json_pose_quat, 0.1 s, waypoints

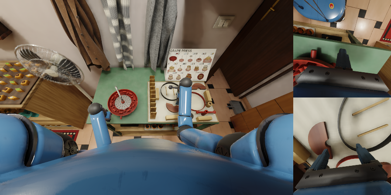R 499 -267 65, 1 -4 -100, 98 -20 2, 86. L 319 300 46, 0 -1 -100, 2 100 -1, 0. Base. Head 0 61. Camera 96 0 805, 49 0 -87, 0 -100 0
{"right": {"position": [0.499, -0.267, 0.065], "rotation": [0.020, 0.774, 0.633, -0.007], "gripper": 0.086}, "left": {"position": [0.319, 0.300, 0.046], "rotation": [0.001, 0.008, 1.000, -0.003], "gripper": 0.000}, "base": [0.000, 0.000, 0.000], "head": [0.001, 1.060]}

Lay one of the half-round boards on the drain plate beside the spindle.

{"right": {"position": [0.458, -0.225, 0.065], "rotation": [0.014, 0.793, 0.610, -0.008]}, "left": {"position": [0.319, 0.300, 0.047]}, "base": [0.000, 0.001, 0.000], "head": [-0.011, 1.060]}
